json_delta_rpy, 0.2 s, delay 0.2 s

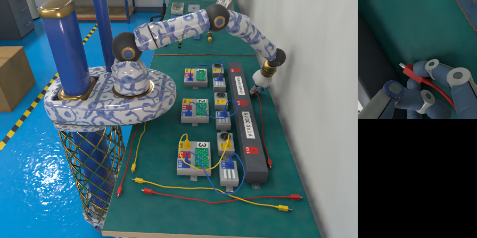R 598 244 22, -17 40 -90, 35 -83 -44, 18, tips 0 28 101, 11 -3 143, -11 1 144. Base. Camera 309 -985 780, -5 79 -61, 100 6 -2

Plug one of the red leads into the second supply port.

{"arm": {"position": {"x": -4.2, "y": -9.0, "z": 32.9}, "rotation": {"roll": -3.1, "pitch": -9.6, "yaw": 3.2}, "grip": 0.02}}
